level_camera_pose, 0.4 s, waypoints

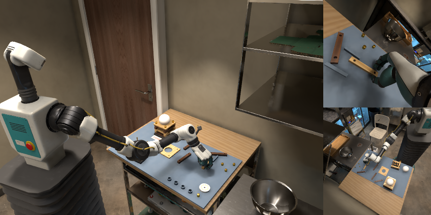R 196 950 1030, 0 100 0, 78 0 -62, 24, tips 15 27 124, 24 66 125, 7 66 125, -10 40 66, -21 40 59. Base. Camera 983, -2 48 87, 100 5 0
R549737508500600500578500438024t500500500i500500500m500500500r500500500l500500500 B500500500

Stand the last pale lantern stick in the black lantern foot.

R549740508500600500578500438010t500507500i500494500m500491500
